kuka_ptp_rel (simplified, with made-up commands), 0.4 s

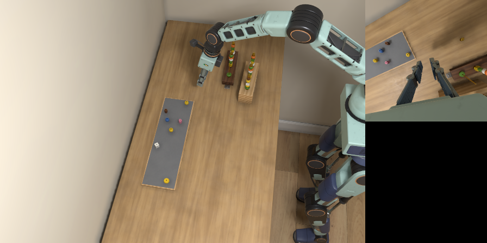R joints -2 49 -21 83 24 41 -18, 652 -128 106, 20 -3 -98, -17 -98 0, 26. Torso joints 439. Base. Camera 483 1000 1468, 13 -55 -83, -98 -18 -3

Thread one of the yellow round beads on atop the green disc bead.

PTP_REL {A1 -2.96, A2 9.46, A3 0.56, A4 -13.93, A5 -1.21, A6 5.36, A7 5.42}
